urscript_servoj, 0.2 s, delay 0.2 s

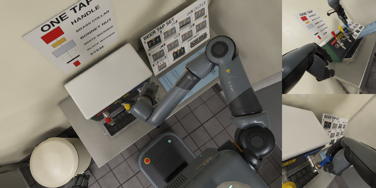R joints 85 47 -105 125 63 -97 166, 458 -114 1057, 1 1 -100, 43 -90 0, 23, tips 15 25 123, 25 66 124, 6 64 124, -13 42 57. L joints -39 41 9 92 -49 58 69, 331 370 976, 37 -39 -84, -60 59 -54, 22, tips 17 -27 123, 25 -66 124, 6 -66 125, -14 -66 121. Torso joints 845. Base. Camera 316 44 2107, 15 -13 -98, -65 -76 0
servoj([1.4874, 0.8154, -1.8335, 2.1889, 1.1076, -1.6906, 2.8928]) # right
rq_move(194) # right
set_thumb([0.015, 0.025, 0.123]) # right
set_index([0.025, 0.066, 0.124]) # right
set_middle([0.006, 0.064, 0.124]) # right
set_ring([-0.013, 0.042, 0.057]) # right
servoj([-0.6860, 0.7071, 0.1557, 1.6073, -0.8552, 1.0161, 1.1956]) # left
rq_move(197) # left
set_thumb([0.017, -0.027, 0.123]) # left
set_index([0.025, -0.066, 0.124]) # left
set_middle([0.006, -0.066, 0.125]) # left
set_ring([-0.014, -0.066, 0.121]) # left
set_torso([0.845])
set_base([0.000, 0.000, 0.0000])

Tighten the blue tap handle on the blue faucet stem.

servoj([1.5174, 0.9089, -1.9569, 2.3015, 0.8181, -1.5520, 2.6287]) # right
rq_move(187) # right
set_thumb([0.016, 0.025, 0.123]) # right
set_index([0.025, 0.067, 0.124]) # right
set_middle([0.006, 0.067, 0.124]) # right
set_ring([-0.013, 0.040, 0.064]) # right
servoj([-0.6903, 0.7065, 0.1575, 1.6107, -0.8554, 1.0160, 1.1942]) # left
rq_move(196) # left
set_base([0.000, 0.000, 0.0004])
